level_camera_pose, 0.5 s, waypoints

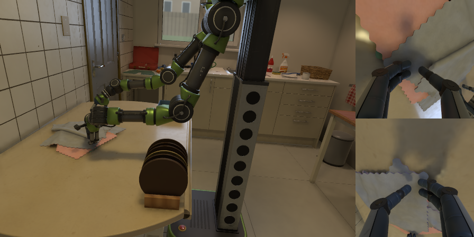R -474 532 1294, -19 95 -26, 90 28 35, 14, tips 0 -16 146, 12 15 147, -12 15 147. L -409 527 994, -27 91 30, -60 -40 69, 14, tips 0 16 146, 12 -15 147, -12 -15 147. Base. Camera 1342, 2 36 93, 100 -6 0
R381633574481595474590528535014t500500500i500500500m500500500 L398632498473591530440460569014t500500500i500500500m500500500 B500500500

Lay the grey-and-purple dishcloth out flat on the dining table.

R381636574481595474590528535014 L398634498473591530440460569014
